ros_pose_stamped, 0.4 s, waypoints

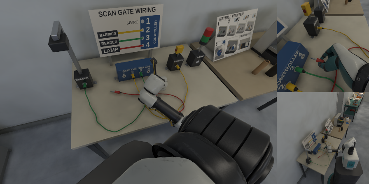R 375 -452 54, 65 -11 -75, -38 -90 -20, 3, tips 17 34 125, 16 59 126, 6 46 62, -10 43 56, -22 42 50. Base. Head -40 52. Camera 73 -53 612, 43 -40 -81, -64 -77 3
pose: {position: {x: 0.3749, y: -0.4519, z: 0.0536}, orientation: {x: -0.909, y: 0.221, z: -0.352, w: 0.027}}
gripper: {position: 0.0033}
thumb: {thumb_x: 0.0174, thumb_y: 0.0338, thumb_z: 0.1246}
index: {index_x: 0.0162, index_y: 0.0586, index_z: 0.1259}
middle: {middle_x: 0.0065, middle_y: 0.0455, middle_z: 0.0620}
ring: {ring_x: -0.0101, ring_y: 0.0428, ring_z: 0.0559}
little: {little_x: -0.0222, little_y: 0.0416, little_z: 0.0504}
base: {forward: 0.0000, left: 0.0000, turn_left: 0.000}
head: {pan: -0.696, tilt: 0.902}

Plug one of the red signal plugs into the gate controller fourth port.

pose: {position: {x: 0.4077, y: -0.4662, z: 0.0511}, orientation: {x: -0.923, y: 0.204, z: -0.322, w: 0.044}}
gripper: {position: 0.0000}
thumb: {thumb_x: 0.0174, thumb_y: 0.0463, thumb_z: 0.1201}
index: {index_x: 0.0182, index_y: 0.0451, index_z: 0.1204}
middle: {middle_x: 0.0064, middle_y: 0.0456, middle_z: 0.0621}
ring: {ring_x: -0.0101, ring_y: 0.0423, ring_z: 0.0560}
little: {little_x: -0.0219, little_y: 0.0416, little_z: 0.0502}
head: {pan: -0.695, tilt: 0.902}
